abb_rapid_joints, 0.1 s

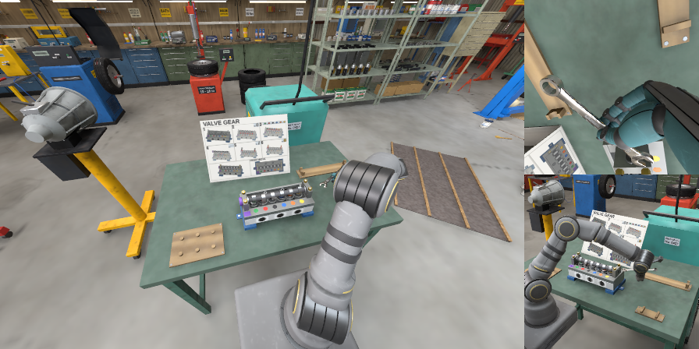R joints 32 28 -29 96 57 72 71, 445 -279 141, 86 46 -23, -24 -4 -97, 0, tips 12 33 105, 19 44 105, 5 46 105. Torso joints 536. Base. Camera 19 138 652, 70 -18 -70, -24 -97 0
MoveAbsJ [31.7,28.2,-29.3,95.5,57.1,72.5,71.0], vmax, fine, tool0;
g_MoveTo 0.0;
Set_thumb [11.5,32.6,104.7];
Set_index [19.4,43.8,105.0];
Set_middle [4.6,45.8,105.4];
Set_torso [536.3];
Set_base [0.0,0.0,0.0];

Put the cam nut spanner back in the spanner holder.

MoveAbsJ [37.1,39.2,-28.5,75.6,47.2,88.2,61.5], vmax, fine, tool0;
Set_thumb [14.1,46.7,99.6];
Set_index [17.7,36.1,101.8];
Set_middle [4.4,40.6,103.1];
Set_base [0.0,0.1,0.0];
